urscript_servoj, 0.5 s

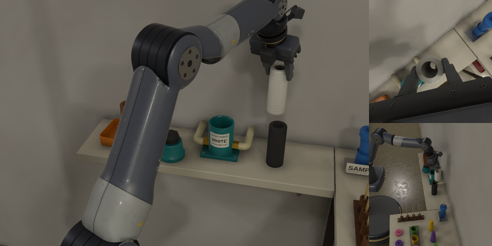R joints 11 39 46 1 70 -1, 685 -117 272, 41 -7 -91, -17 -99 0, 47. Torso joints 470. Camera -332 -392 789, 74 40 -54, 46 -89 -3
servoj([0.1882, 0.6773, 0.8087, 0.0091, 1.2277, -0.0191])
rq_move(146)
set_torso([0.470])

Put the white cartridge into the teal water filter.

servoj([0.0065, 0.5519, 1.0496, 0.0069, 1.1147, -0.0086])
rq_move(168)
